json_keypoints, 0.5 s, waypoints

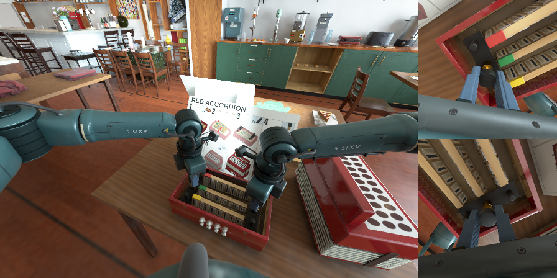R 341 -159 111, 0 0 -100, 73 -68 0, 25. L 434 22 111, 1 1 -100, -93 -37 -1, 24. Base. Head -4 38. Camera 115 -6 522, 78 -6 -62, -7 -100 0
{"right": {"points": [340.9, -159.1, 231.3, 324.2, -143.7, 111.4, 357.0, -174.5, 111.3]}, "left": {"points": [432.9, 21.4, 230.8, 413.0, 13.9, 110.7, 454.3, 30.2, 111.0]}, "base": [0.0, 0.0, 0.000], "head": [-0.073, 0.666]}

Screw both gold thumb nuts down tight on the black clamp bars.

{"right": {"points": [341.8, -159.0, 231.5, 341.0, -148.7, 111.5, 342.2, -169.0, 111.5]}, "left": {"points": [433.6, 21.6, 231.0, 424.6, 26.5, 111.0, 443.6, 19.0, 111.0]}}
